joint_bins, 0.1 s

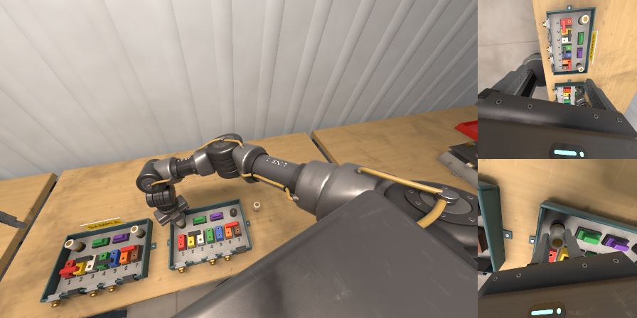R joints 68 -10 -98 62 -76 -17 148, 474 54 65, 0 0 -100, 23 -97 0, 29. L joints 132 52 -128 124 -74 19 -147, 429 371 373, 0 0 -100, 84 -54 0, 110. Torso joints 914. Base. Head -28 49. Camera 118 -37 757, 58 -31 -75, -48 -88 0

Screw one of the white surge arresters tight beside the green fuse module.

128 128 128 128 128 128 128 101 128 128 128 128 128 128 128 255 128 128 128 128 128 128
